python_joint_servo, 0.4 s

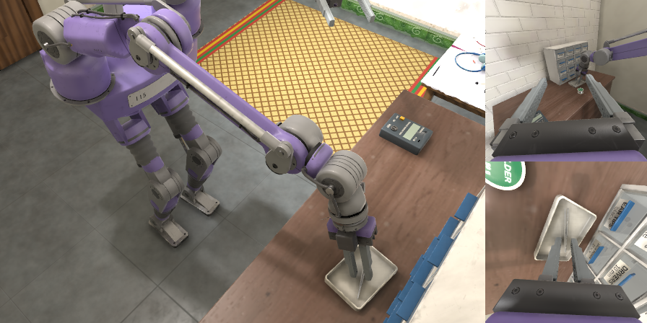R joints -4 64 99 -8 57 84, 778 -151 789, 43 -8 -90, 89 23 40, 19. L joints 30 9 133 92 71 84, 477 215 1060, 75 -66 -7, -66 -75 -1, 80. Torso joints 287. Camera 819 -563 1569, -41 48 -78, 77 64 0
right.servo_j([-0.063, 1.115, 1.730, -0.139, 0.999, 1.465])
right.gripper.move(0.019)
left.servo_j([0.526, 0.165, 2.320, 1.604, 1.245, 1.461])
left.gripper.move(0.080)
torso.move(0.287)

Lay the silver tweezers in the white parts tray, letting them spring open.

right.servo_j([-0.064, 0.872, 1.752, -0.140, 0.999, 1.467])
right.gripper.move(0.080)
